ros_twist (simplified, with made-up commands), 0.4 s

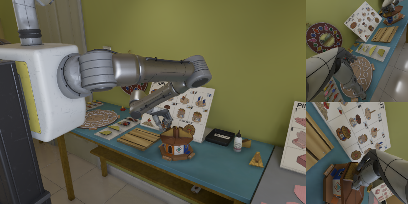R 567 -214 115, -3 -50 -86, 99 -14 4, 8, tips 17 34 122, 18 70 123, 7 47 79, -11 43 71. L 498 403 222, 0 0 -100, -82 57 0, 104, tips 9 10 133, 25 -112 135, 6 -113 135, -11 -113 131. Base. Camera -396 -705 650, 81 48 -33, 50 -86 -3

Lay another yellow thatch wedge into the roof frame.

right_twist: {linear: {x: 0.014, y: -0.088, z: 0.103}, angular: {x: 0.25, y: -0.05, z: -0.32}}
right_gripper: {position: 0.010}
right_thumb: {thumb_x: 0.000, thumb_y: -0.012, thumb_z: 0.003}
right_index: {index_x: 0.000, index_y: 0.006, index_z: 0.006}
right_middle: {middle_x: 0.000, middle_y: -0.002, middle_z: 0.006}
right_ring: {ring_x: 0.000, ring_y: 0.000, ring_z: 0.003}
left_twist: {linear: {x: 0.000, y: 0.000, z: 0.000}, angular: {x: 0.00, y: 0.00, z: 0.00}}
left_gripper: {position: 0.104}
left_thumb: {thumb_x: 0.000, thumb_y: 0.000, thumb_z: 0.000}
left_index: {index_x: 0.000, index_y: 0.000, index_z: 0.000}
left_middle: {middle_x: 0.000, middle_y: 0.000, middle_z: 0.000}
left_ring: {ring_x: 0.000, ring_y: 0.000, ring_z: 0.000}
cmd_vel: {linear: {x: 0.000, y: 0.000}, angular: {z: 0.000}}
